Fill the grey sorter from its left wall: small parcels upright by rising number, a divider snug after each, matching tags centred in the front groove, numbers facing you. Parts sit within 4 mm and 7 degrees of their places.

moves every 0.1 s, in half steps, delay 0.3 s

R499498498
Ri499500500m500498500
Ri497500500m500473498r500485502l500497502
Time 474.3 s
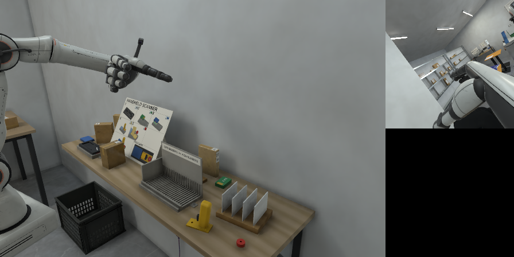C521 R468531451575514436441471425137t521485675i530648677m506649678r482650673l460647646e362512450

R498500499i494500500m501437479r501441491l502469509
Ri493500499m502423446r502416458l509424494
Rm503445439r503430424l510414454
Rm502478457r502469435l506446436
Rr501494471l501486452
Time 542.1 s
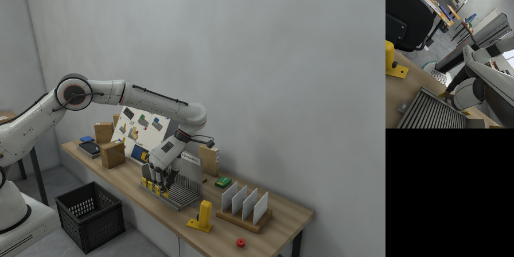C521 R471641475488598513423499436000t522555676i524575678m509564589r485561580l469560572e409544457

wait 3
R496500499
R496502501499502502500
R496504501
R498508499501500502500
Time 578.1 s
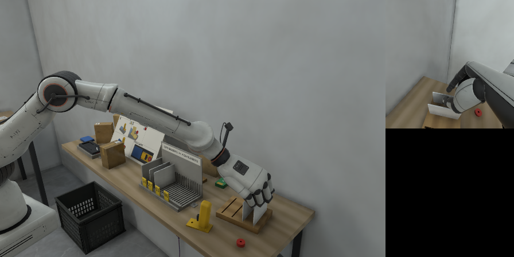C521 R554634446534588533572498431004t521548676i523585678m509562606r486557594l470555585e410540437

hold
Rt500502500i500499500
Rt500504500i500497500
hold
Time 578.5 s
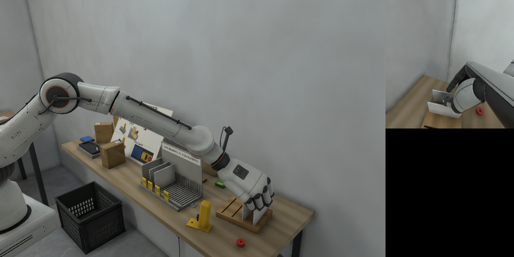C521 R554636446534588533572498431004t521548676i523585678m509562606r486557594l470555585e410540437

Rt500504500i500496500
Rt500503500i500496500
Rt500503500
Rt500503500i501496500
Rt500504500i501496500
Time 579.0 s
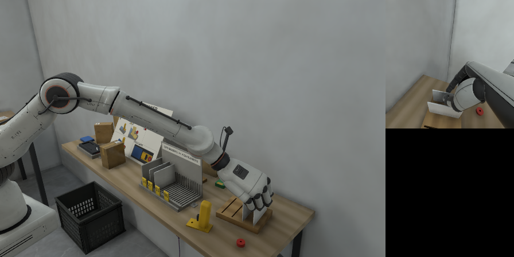C521 R554636446534588533572498431000t521552676i523581678m509562606r486557594l470555585e410540437

Ri501496500
Rt500502499i500498499m500500499
Rt501506497i501493497m500500496r500501497l500500497
Rt501511496i502489496m500499495r500500496l501500496
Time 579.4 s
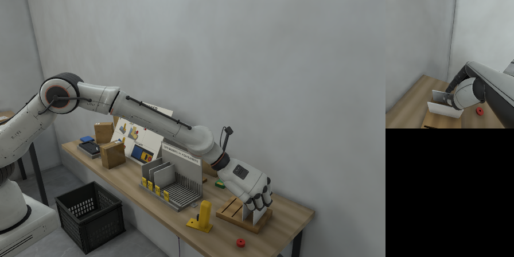C521 R554636446534588533572498431000t522556677i523577679m509562606r486557594l470555585e410540437

Rm500500495r500500496
Ri501490496m500500495r500500496l501501496
Rt501511497m500500496r500500496
Ri501490496m500500496r500500496l501501497
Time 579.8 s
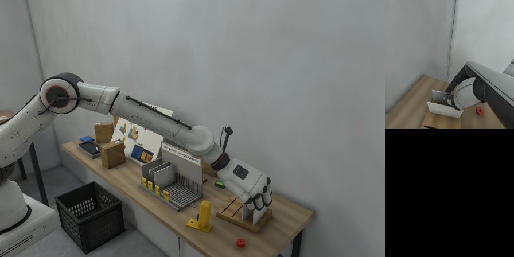C521 R554636446534588533572498431000t522556676i524576678m509561601r486557591l470556581e410540437

Rm500500496r499501496l500501497
Rm500500496r499501496l500501497
R496484499m500500496r499501496l500501497
R496470499m500500496r500501497l500501497
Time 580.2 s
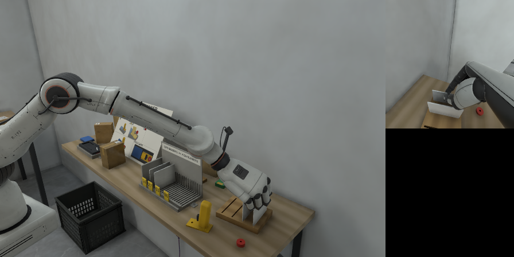C521 R554636446534588533572498431000t522557676i523576678m509562597r487557586l470557578e410540437

R493448494
R485434488500502500500m500501497r500502498l500501498
R468418481500504500500
R451412481500504500500
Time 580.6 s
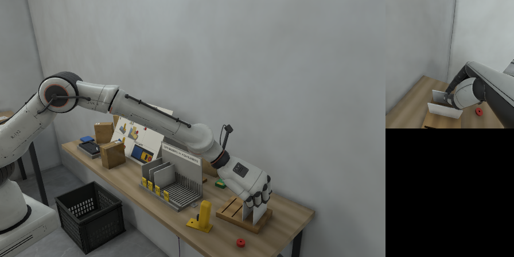C521 R554632446534588533572497431000t522557676i523576678m509562591r486558581l469558574e408538437

R430418484500504500500m500501499r499502499
R411436491
R400456503499504502500
R395472514499504502500
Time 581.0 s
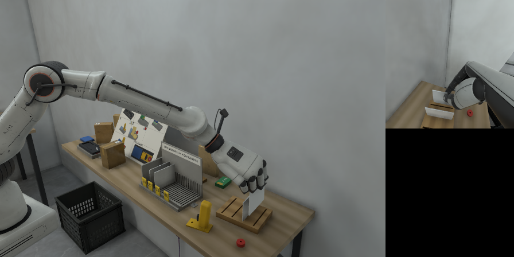C521 R548617443536588532570497429000t522557676i523576678m509563589r486559580l469559572e400530436

R392484527501504502500
R395492539501504502500
R400500550499504502500
R406506558499504502500
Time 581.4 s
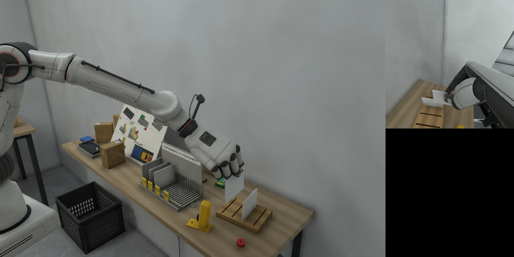C521 R525606443538587531568496427000t522557676i523576678m509564589r485561579l469559572e376515436

R410514565501504502500
R415520573
R420526578501502502500
R427530580501504502500
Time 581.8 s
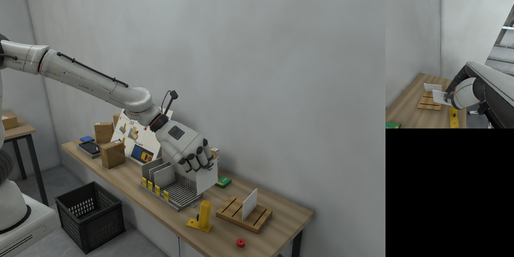C521 R504606454540587529565496424000t522557676i523576678m509564589r485561579l469559572e361510437

R435538584501504502500
R443542584501502502500
R451540578501502502500
R459536570501502502500
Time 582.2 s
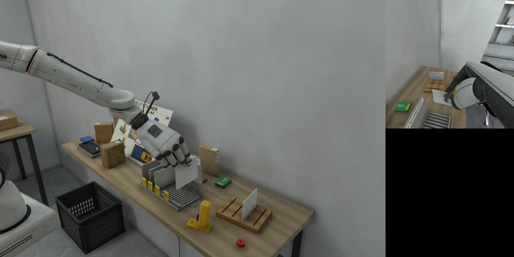C521 R488611471541587529562496422000t522557676i523576678m509564589r485561579l469559572e355509438

R472528553
R483520533501500502500
R492508514
R497502505
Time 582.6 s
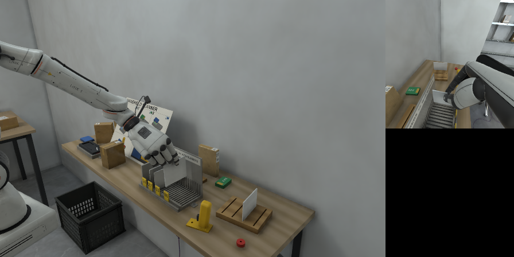C521 R478619486542587528560496420000t522557676i523576678m509564589r485561579l469559572e357510443

hold
hold
hold
hold
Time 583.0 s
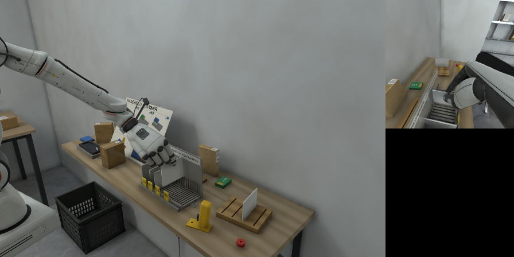C521 R476621490541587528560497420000t522557676i523576678m509564589r485561579l469559572e358511444

hold
hold
hold
R501500498
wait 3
R498500499
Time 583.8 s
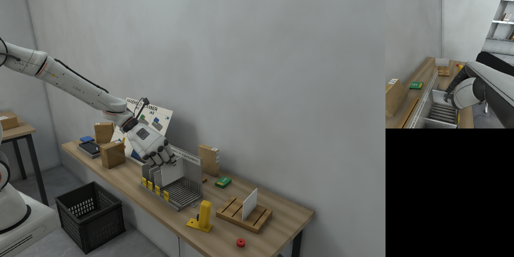C521 R476621489541587528560497420000t522557676i523576678m509564589r485561579l469559572e358511444

R498502501502498501500
R498504501504498501500
R501506498
R500508500
R501510502
